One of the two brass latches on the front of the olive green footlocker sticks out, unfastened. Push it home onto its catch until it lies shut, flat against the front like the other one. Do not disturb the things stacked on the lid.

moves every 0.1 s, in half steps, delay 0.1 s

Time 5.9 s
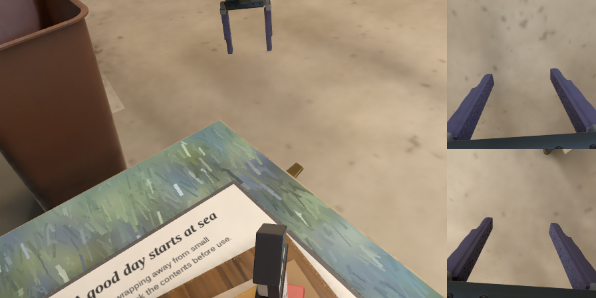C541 R506623474502600497401502511080e454557498 L656609515500600499419499441080e636554567

hold
R500504500 L500504500
R500512500e500512500 L500512500e500512500
R500524500e500526500 L500524500e500526500
R500536500e500538500 L500536500e500538500
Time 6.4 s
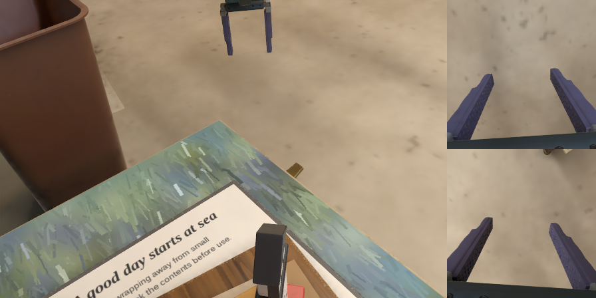C541 R505624474502600497401502511080e454558498 L656610515500600499419499441080e636554567

R500546500e500544500 L500546500e500544500
R500556500e502550501 L500556500e498548499
R500556500e502550501 L500556500e498550499
R500550500e500548500 L500550500e500546500
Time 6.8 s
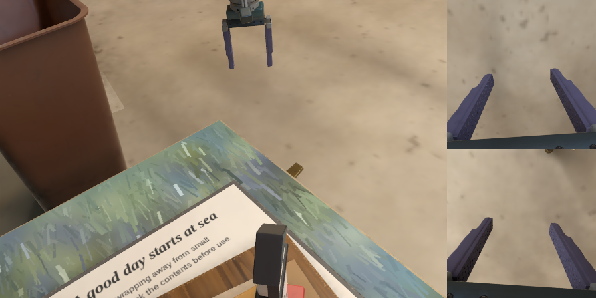C541 R505634474502600497401502511080e454567498 L656620515500600499419499441080e636563567

R500544500e500546500 L500544500e500546500
R500544500e500546500 L500544500e500546500
R500544500e500546500 L500544500e500546500
R500544500e500544500 L500544500e500544500
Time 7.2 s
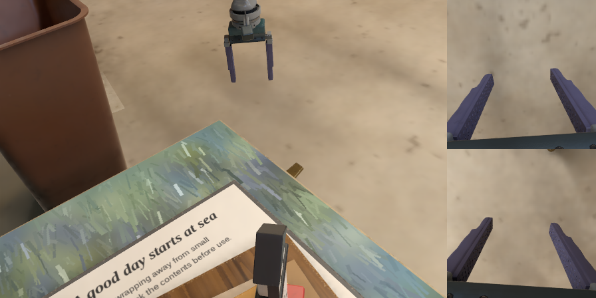C541 R505645474502600497401502511080e454579498 L656631515500600499419499441080e636575567

R500544500e500544500 L500544500e500544500
R500544500e500544500 L500544500e500544500
R500542500e500544500 L500544500e500544500
R500544500e500544500 L500544500e500544500
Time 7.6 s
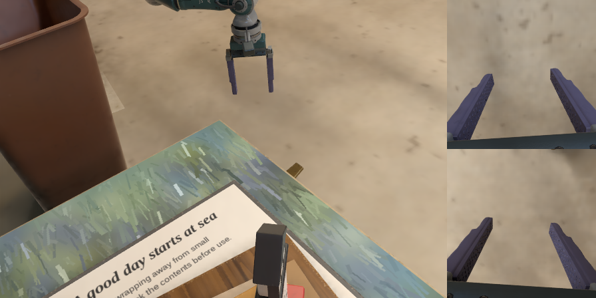C541 R505653474502600497401502511080e454585498 L656639515500600499419499441080e636582567

R500544500e500542500 L500542500e500544500
R500542500e500542500 L500542500e500542500
R500540500e500542500 L500542500e500542500
R500538500e498542499 L500538500e502542501
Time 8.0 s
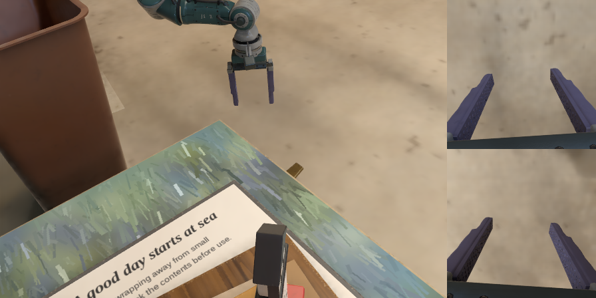C541 R505663474502600497401502511080e454596498 L656649515500600499419499441080e636593567

R500530500e498538496 L500530500e502538501
R500518500e500524497 L500518500e502524501
hold
hold
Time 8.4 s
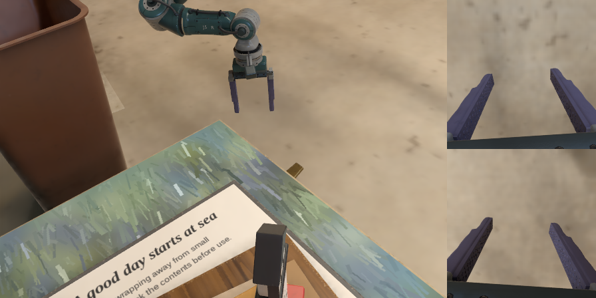C541 R505667474502600497401502511080e454601498 L656653515500600499419499441080e636598567

R512506487493506502460
R526510475487512508460
R541514461480518510460
R550516453476520512500
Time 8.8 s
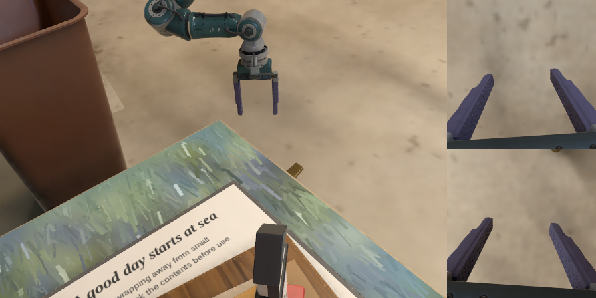C541 R510668470497599490402499518080e460608495 L656653515500600499419499441080e636598567

R555516449472522511500
R555516449472522511460
R553514449472522511460
R553514449472522514460
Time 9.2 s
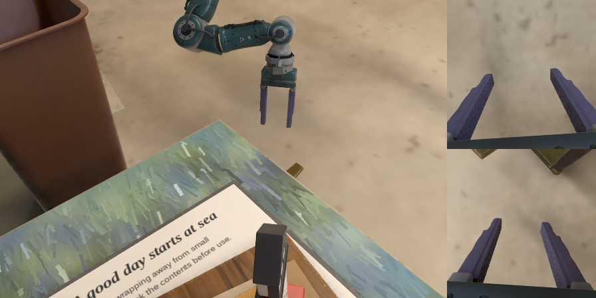C541 R521672459486595473406496534046e476619492 L656653515500600499419500441080e636598567

R553514449472522514460
R553514449473522513463
R551514451472522511500
R551514451472522511500
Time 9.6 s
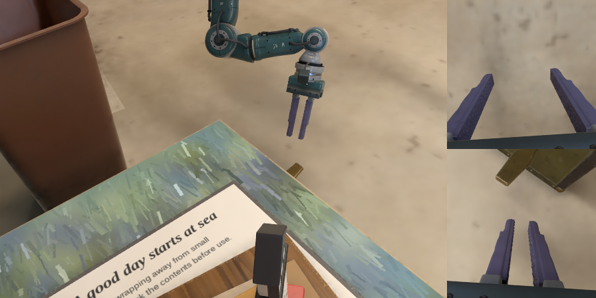C541 R531674449471586459413495549010e495623490 L656653515500600499419500441080e636598567

R552514454472522511500
R552514454473522513500
R547512457476520509500
R539510464480518507500
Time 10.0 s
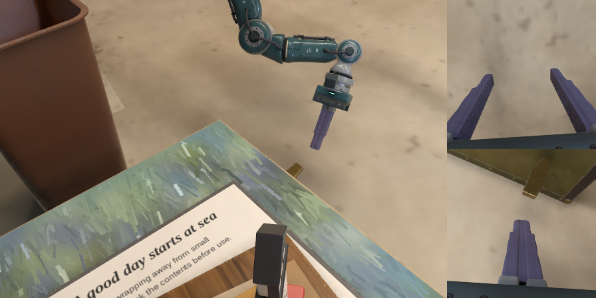C541 R541676441458576450421497561000e511622490 L656653515500600499419500441080e636598567

R522508481488510503500
R506506495
R497504500500500500500
hold
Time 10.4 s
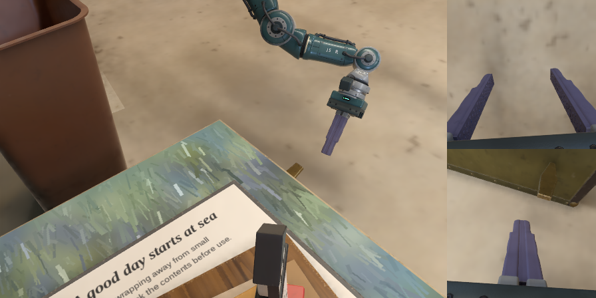C541 R545677437453570447425500566000e524618490 L656653515500600499419499441080e636598567

hold
hold
R500502500
hold
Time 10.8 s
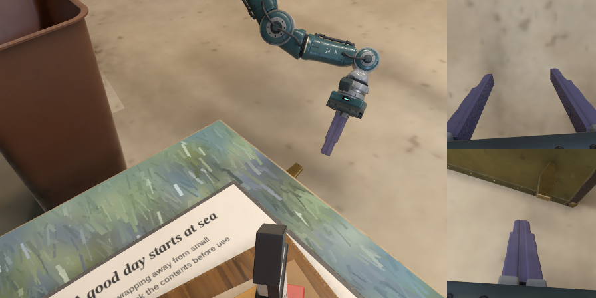C541 R545677437453571447425500566000e524618490 L656653515500600499419499441080e636598567

R497502500
hold
R500502500
hold
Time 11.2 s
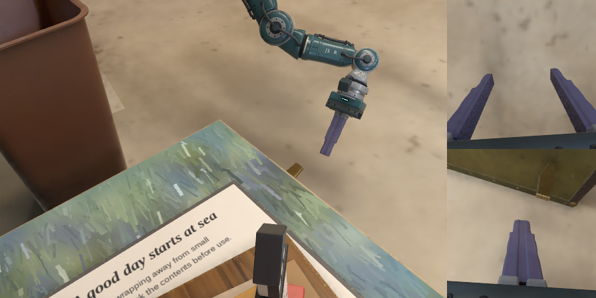C541 R544678437453571447425500566000e524618490 L656653515500600499419499441080e636598567

hold
hold
R488520499
R476542499
R461558496
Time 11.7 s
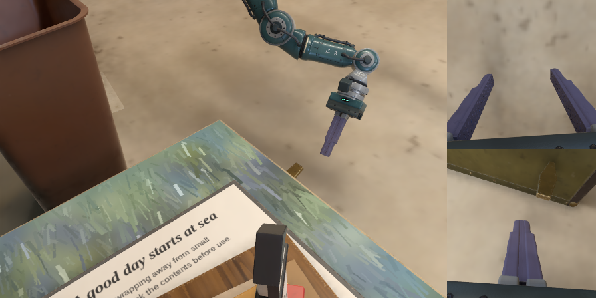C541 R543680437453571447425500566000e524619491 L656653515500600499419499441080e636598567

R455556494
R451540486
R451520479
R456494475
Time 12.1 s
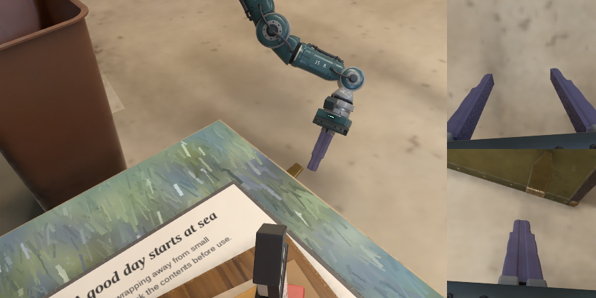C541 R534689435453570447425500566000e519621491 L656653515500600499419499441080e636598567

R462474474
R468460479500498500500
R473454483
R473454483
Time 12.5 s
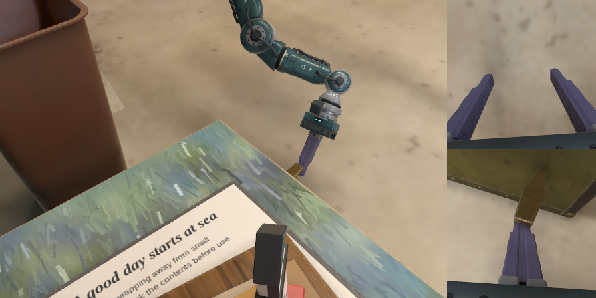C541 R527684431454571447425500566000e508622488 L656653515500600499419499441080e636598567

R469456477
R462458474
R457460471
R454466468
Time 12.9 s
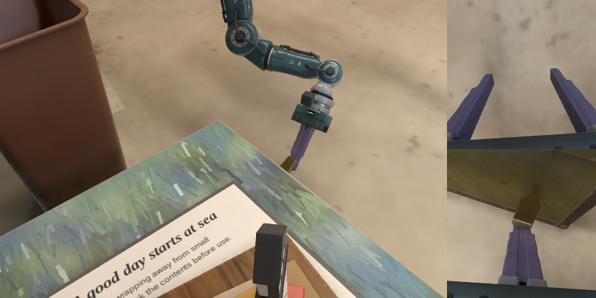C541 R522676427454571447424500565000e502620485 L656653515500600499419499441080e636598567

R451474466
R451482466
R452488467
R459494472
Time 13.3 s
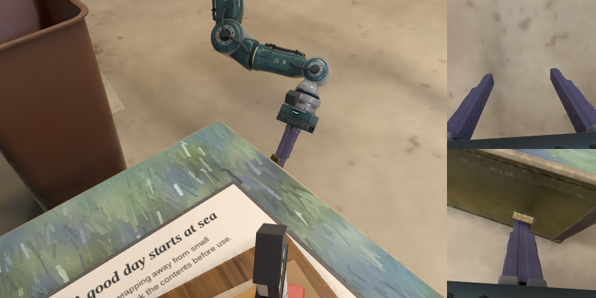C541 R512670420454571447425500566000e494618482 L656653515500600499419499441080e636598567

R465500477
R475502484
R480502487
R484502491
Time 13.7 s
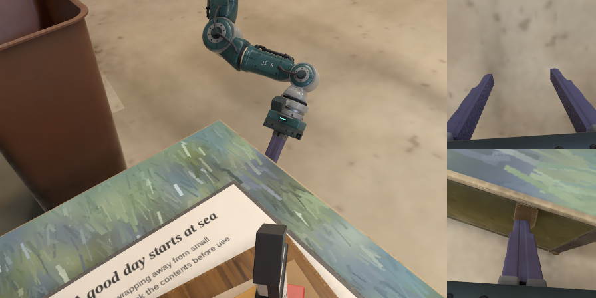C541 R504670415454571447425500566000e490615481 L656653515500600499419499441080e636598567

R486502492
hold
hold
hold
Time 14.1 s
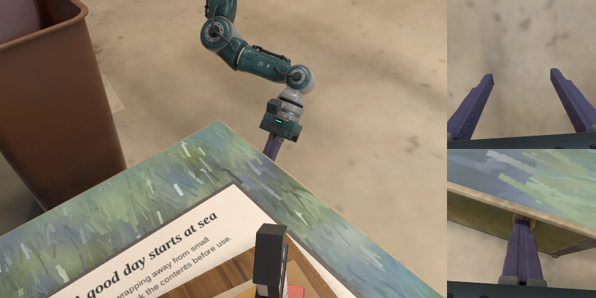C541 R503670414454571447425500566000e489615481 L656653515500600499419500441080e636598567

R505498504
R520496513500500500540
R543490529502500497540
R561484543508500493540
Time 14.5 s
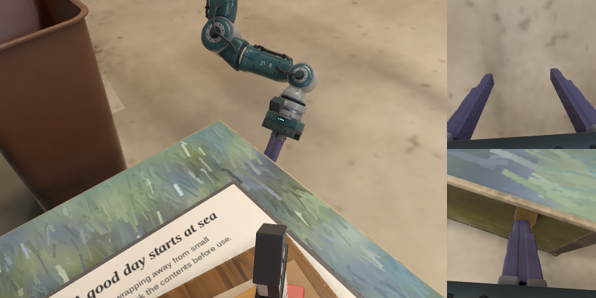C541 R507669417454571447425500566003e491616481 L656653515500600499419499441080e636598567

R573478549512500491540
R576472549513500490540
R567468544510500490540
R557466540509500492540
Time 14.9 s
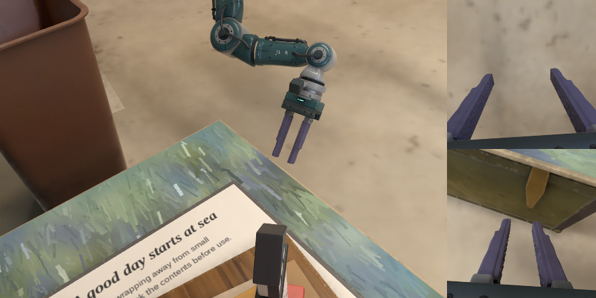C541 R520665425459577452424500565034e495617481 L656653515500600499419500441080e636598567

R546470532509502494540
R537474525509502494532
R521486516
hold
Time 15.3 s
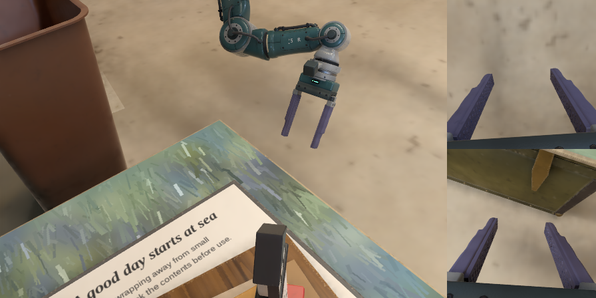C541 R529658432462582457425500566075e501616481 L656653515500600499419500441080e636598567

hold
R498500499
hold
hold
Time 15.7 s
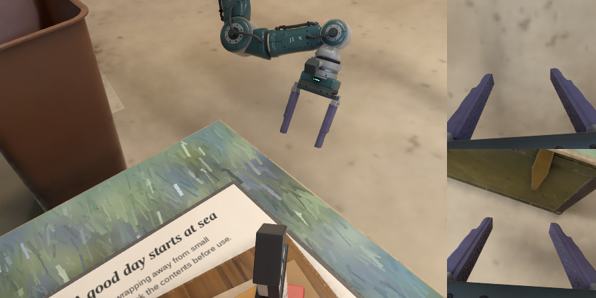C541 R529658432462582457425500566080e501616481 L656653515500600499419499441080e636598567

R500500500
hold
hold
hold
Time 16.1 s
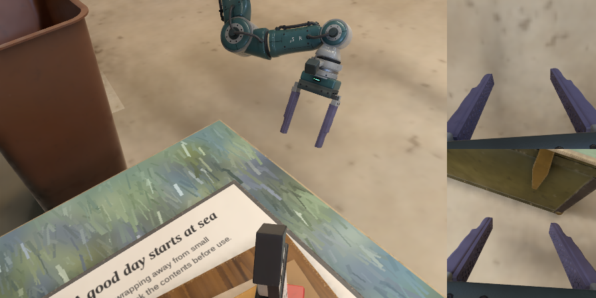C541 R529658432462582457425500566080e501616481 L656653515500600499419499441080e636598567

hold
hold
hold
hold
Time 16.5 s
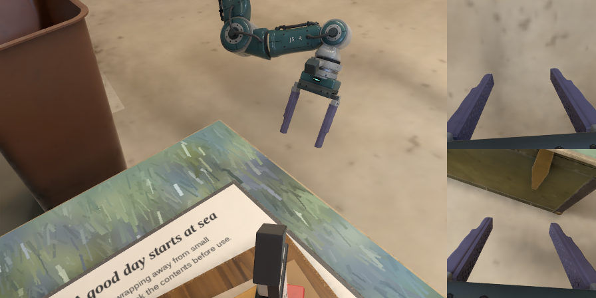C541 R529658432462582457425500566080e501616481 L656653515500600499419499441080e636598567

done
